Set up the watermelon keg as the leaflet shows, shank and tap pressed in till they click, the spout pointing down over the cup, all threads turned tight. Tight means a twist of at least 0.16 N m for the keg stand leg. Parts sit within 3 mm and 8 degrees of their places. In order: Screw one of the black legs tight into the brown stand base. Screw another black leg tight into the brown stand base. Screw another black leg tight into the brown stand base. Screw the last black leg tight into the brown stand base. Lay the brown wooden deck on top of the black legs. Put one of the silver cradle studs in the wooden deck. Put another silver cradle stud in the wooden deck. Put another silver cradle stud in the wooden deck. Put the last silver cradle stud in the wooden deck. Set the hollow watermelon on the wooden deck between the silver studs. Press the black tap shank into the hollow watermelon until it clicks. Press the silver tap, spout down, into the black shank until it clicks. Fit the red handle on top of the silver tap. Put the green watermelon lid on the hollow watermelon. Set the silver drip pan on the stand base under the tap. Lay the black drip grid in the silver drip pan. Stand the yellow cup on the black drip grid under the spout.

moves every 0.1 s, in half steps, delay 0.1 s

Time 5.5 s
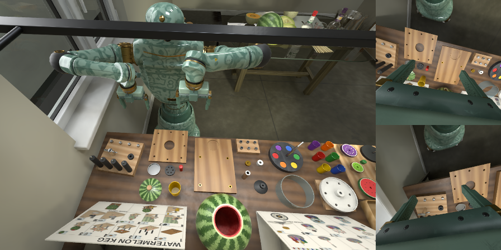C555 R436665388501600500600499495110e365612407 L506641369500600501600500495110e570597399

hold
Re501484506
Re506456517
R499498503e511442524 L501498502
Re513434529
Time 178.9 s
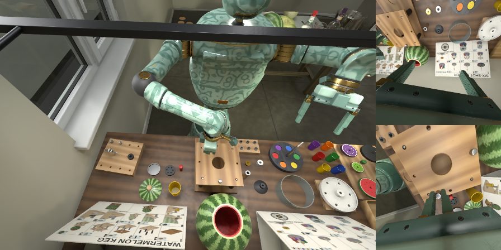C555 R528671330501600500494500400014e466605364 L608617327481587454592500461110e676596387

R568506484500436500500
R566508485499434498500
R565508483499434498500
R567508482500436500500
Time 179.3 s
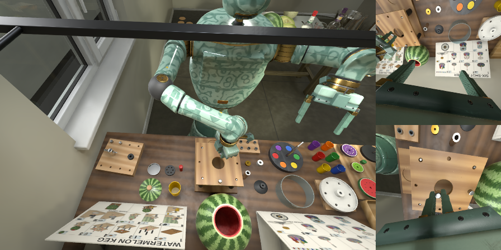C555 R543673326501600500543499410014e482605360 L608617327481587454592500461110e676596387

R565508483500438500500
R559506486500442500500
R546504490500454500500
R530504493499470498500
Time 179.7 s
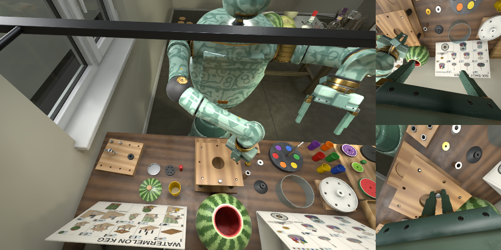C555 R557675323501600501579500438014e497606360 L608617327481587454592500461110e676596387

R514502496499486498500
hold
hold
R498498501500500500500
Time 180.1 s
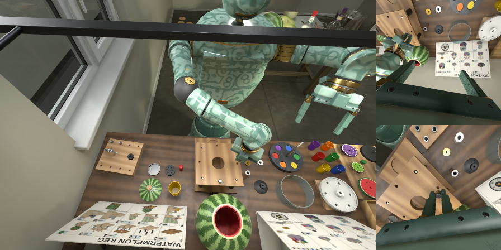C555 R560675322502600501584499446014e499607360 L608617327480587454592500461110e676596387

hold
R501500502
R501512502498500501500
R499524503
R499528503
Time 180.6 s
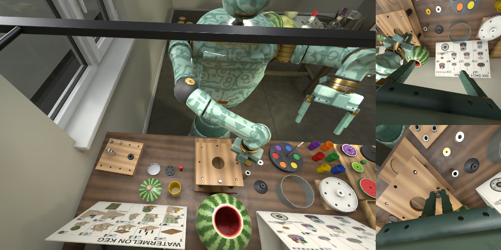C555 R560678322501600500584499446014e499608360 L608617327480587454592500461110e676596387

R501526502500498500500
R501520502
R500514500
R500512500
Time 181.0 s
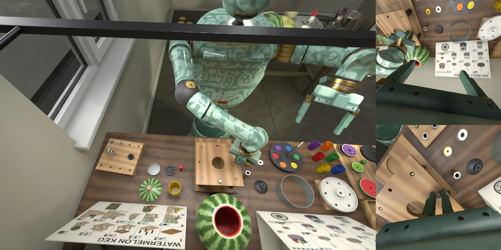C555 R560683322501600500585499447014e500611360 L608617327480587454592500461110e676596387

R501510502
R499506503
hold
hold
R500498500
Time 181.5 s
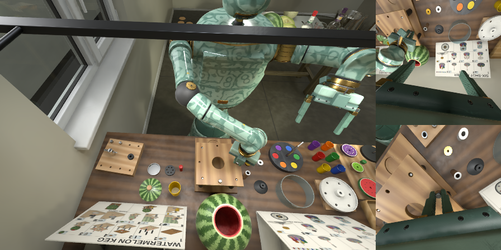C555 R560684322501600500585499447014e500612360 L608617327480587454592500461110e676596387

hold
hold
hold
R501500502500500500522
hold
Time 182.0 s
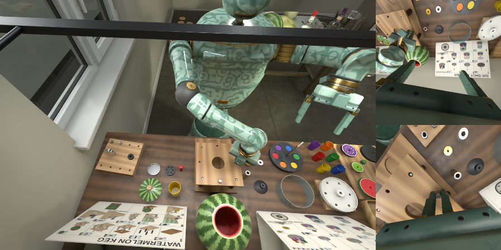C555 R560684322501600500585499447022e500612360 L608617327480587454592500461110e676596387

hold
R498498501
R498490501
R498472501
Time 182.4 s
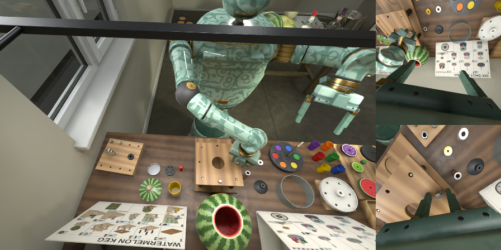C555 R560684322501600500585499447036e500611360 L608617327480587454592500461110e676596387

R487462506500502500500
R454462515500508500500
R422472521500514500500
R402488526500518500500
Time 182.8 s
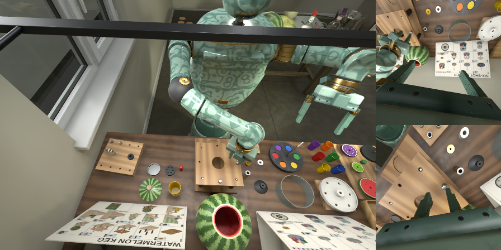C555 R551676324501600500582499442036e488605360 L608617327480587454592500461110e676596387

R394498529503518501500
R394500529503518501500
R392504528502518499500
R392506528502518499500
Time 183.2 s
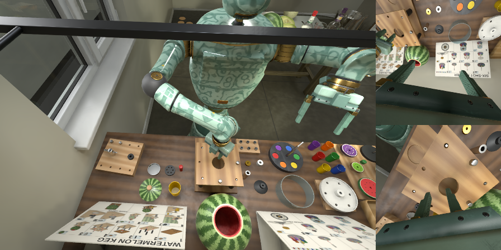C555 R528676330501600500573499432036e465603365 L608617327480587454592500461110e676596387

R393508530501518502500
R394514529501518502500
R394520529503520501500
R396522528503520501500
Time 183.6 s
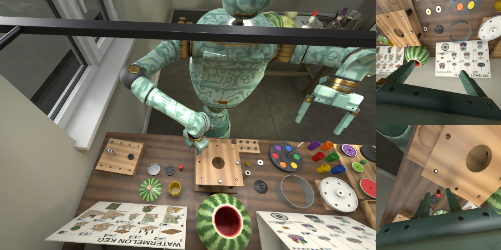C555 R504679336501600500562499422036e445604375 L608617327480587454592500461110e676596387

R396524528500518500500
R396526528500518500500
R398526527501518502500
R398526527501518502500
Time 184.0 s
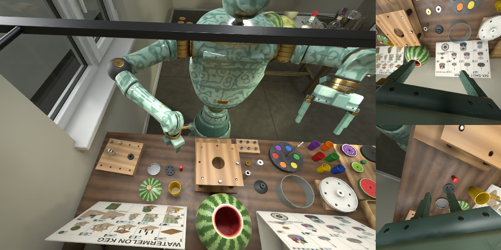C555 R481685341501600499551499414036e430607390 L608617327480587454592500461110e676596387

R398526527500518500500
R397524526500518500500
R397524526501518502500
R398522527501518502500
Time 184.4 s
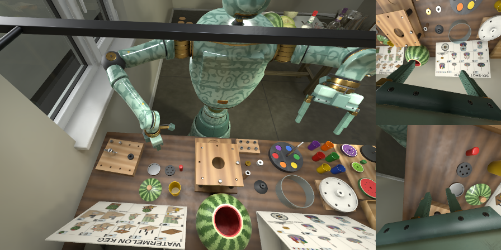C555 R457691347501600499538499408036e421609405 L608617327480587454592500461110e676596387

R398520527500518500500
R397518526500518500500
R395516526501518502500
R395514526501518502500
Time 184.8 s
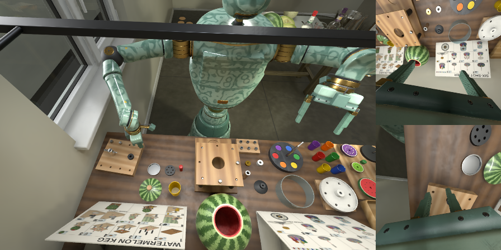C555 R434695352501600500525499403036e416611418 L608617327480587454592500461110e676596387

R397514526500516500500
R400516527498516501500
R412514523499516503500
R435508517501512502500
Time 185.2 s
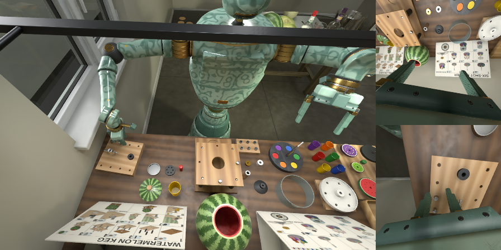C555 R412698358501600499513499401036e415612424 L608617327480587454592500461110e676596387

R460504510501508502500
R482502504
hold
hold
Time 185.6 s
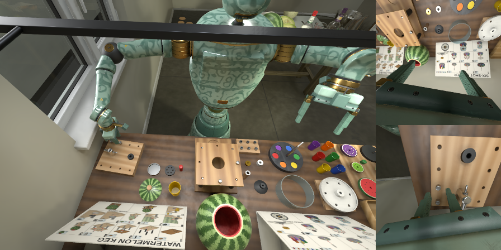C555 R407699359500600499509499400036e415612425 L608617327480587454592500461110e676596387

R502510499
R503524501
R501534502
R500538500
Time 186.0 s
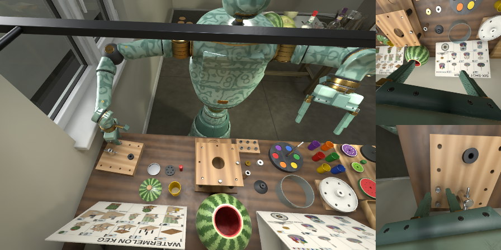C555 R407704359500600500509500400036e415614423 L608617327480587454592500461110e676596387

R500532500
R501522502
R501512502
hold
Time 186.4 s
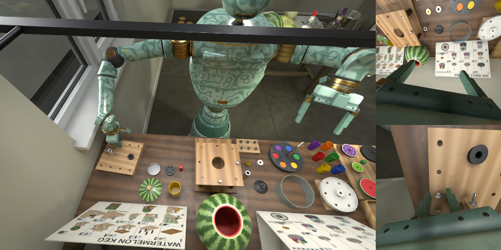C555 R407709359500600499509499400036e416615420 L608617327480587454592500461110e676596387

hold
R500498500500500500473
hold
hold
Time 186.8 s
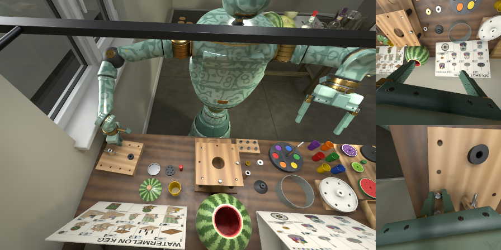C555 R407709359500600499509499400014e416615420 L608617327480587454592500461110e676596387

hold
hold
R501500502500500500495
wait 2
R500478500
R506460499500498500500
R534454488499492498500
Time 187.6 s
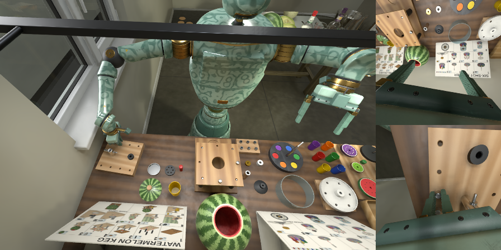C555 R407706359500600499509499400014e415614422 L608617327481587454592500461110e676596387

R565456479499484498500
R585464474500480500500e502488481
R594472470500478500500e506486466
R598474468500476500500e508490465
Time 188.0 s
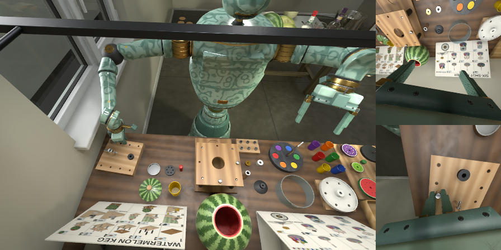C555 R422698354500600499522499402014e416611419 L608617327481587454592500461110e676596387

R598474470502476499500
R596470469501478497500
R596468469499478498500
R594466470500476500500
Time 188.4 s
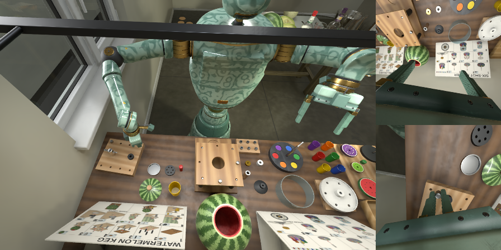C555 R444692347501600499539499408014e419610409 L608617327481587454592500461110e676596387

R594464470500476500500
R594462470499476498500
R592464471499476498500e537478437
R592466471500478500500
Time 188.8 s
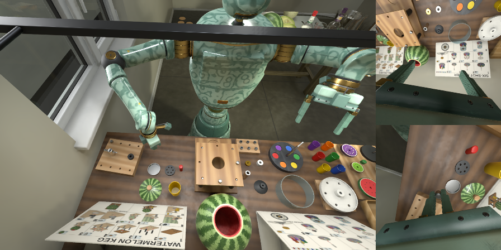C555 R465684341501600499555499417014e426606396 L608617327481587454592500461110e676596387

R594468470500478500500
R596472469501476497500
R596478469499476498500
R598486468500478500500
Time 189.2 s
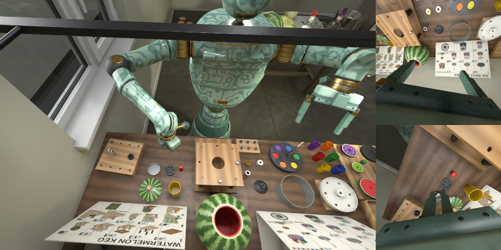C555 R486677334501600500569499428014e437603382 L608617327481587454592500461110e676596387

R598490468500478500500
R595492467499476498500
R589494470499478498500
R569496477497484499500
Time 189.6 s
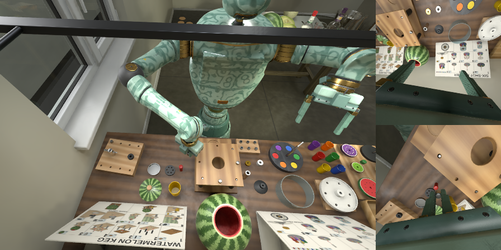C555 R508675327501600501581500441014e454602369 L608617327481587454592500461110e676596387

R544496486497490499500
R520498495
R504498498
R500498500500500500500
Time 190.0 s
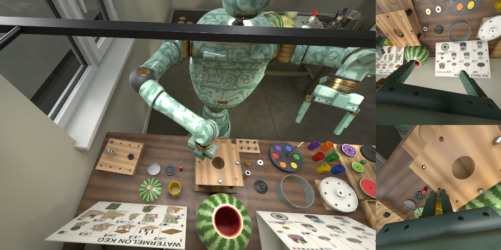C555 R517675324502600500584499446014e459602367 L608617327480587454592500461110e676596387

hold
R498502501
R497512497
R495524494501500502500
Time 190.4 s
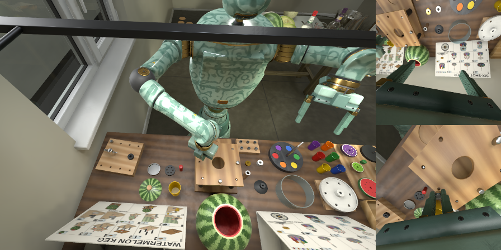C555 R517675324502600500584499447014e459603367 L608617327480587454592500461110e676596387

R497528495
R499526498498500501500
R498522501
R498516501
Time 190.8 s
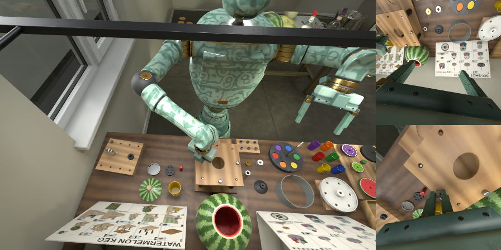C555 R516681323501600501585500447014e461606366 L608617327480587454592500461110e676596387

R500512500
R500510500
hold
R501500502
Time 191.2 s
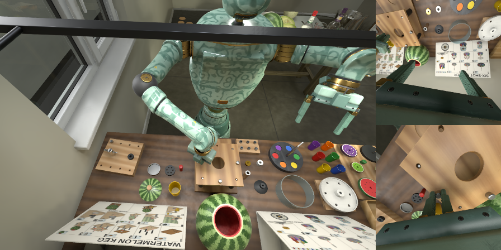C555 R516684323501600500585500447014e461608366 L608617327480587454592500461110e676596387

hold
hold
R500500500500500500522
hold
hold
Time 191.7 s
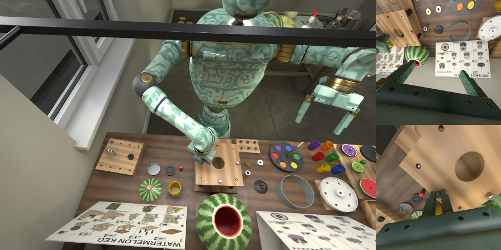C555 R516684323500600500585500447036e461608366 L608617327480587454592500461110e676596387

hold
R499496503
R499480503
R495462503500502500500
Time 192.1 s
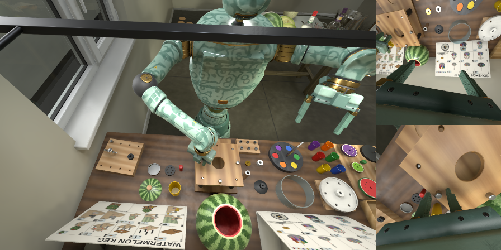C555 R516683323501600500585499447036e460607366 L608617327480587454592500461110e676596387

R469458510498508501500
R439464520495516504500
R413482527495524504500
R402496532495528504500
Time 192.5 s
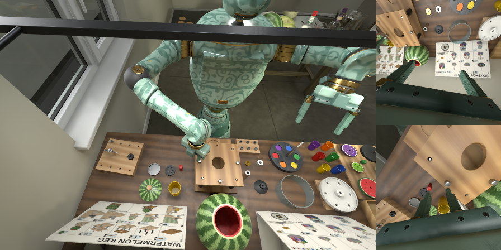C555 R504676327498600497578499437036e450601372 L608617327480587454592500461110e676596387

R401502533494528507500
R401504533494526507500
R398508532494526507500
R399514534495528509500
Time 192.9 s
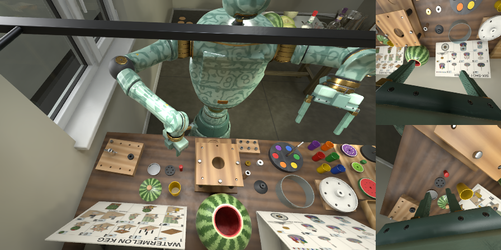C555 R481677333493599493563499422036e434601385 L608617327480587454592500461110e676596387

R401522533495528509500
R402526532497528508500
R402528532498528510500
R402528532498526510500
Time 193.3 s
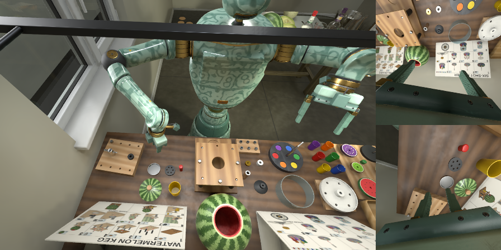C555 R459682340485599493545500411036e424604398 L608617327480587454592500461110e676596387

R402528532496526511500
R402530532496528511500
R402528532497528508500
R402526532497528508500
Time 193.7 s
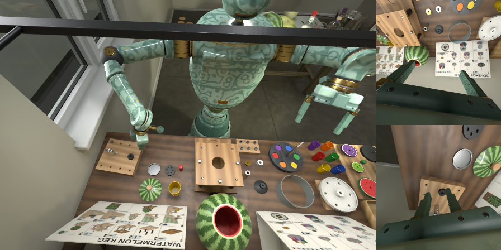C555 R437689347477597494525500403036e419608410 L608617327480587454592500461110e676596387

R403524534498526510500
R403522534499526512500
R401518533499528512500
R401516533500528509500
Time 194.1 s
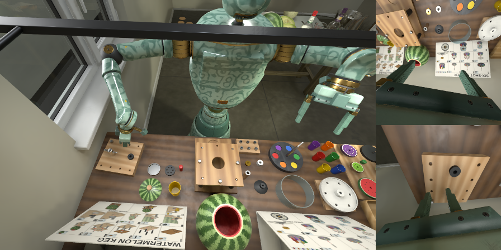C555 R414694354469595499504500400036e416610419 L608617327480587454592500461110e676596387

R403516534500526509500
R411514530500524509500
R433510522500518509500
R457506516501512506500
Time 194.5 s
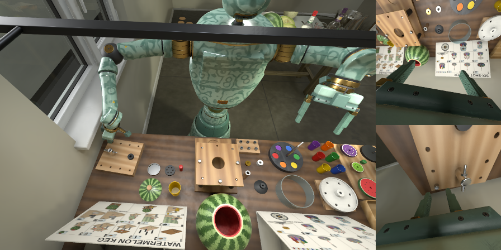C555 R395698360464593505486500401036e415612422 L608617327480587454592500461110e676596387

R479502507
hold
hold
R503510501
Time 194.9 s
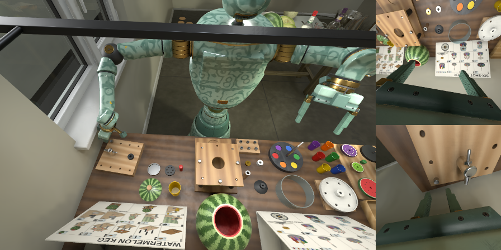C555 R392698361463593506484500401036e415612422 L608617327480587454592500461110e676596387

R503524501498500501500e502500486
R500534500
R500538500
R501534502
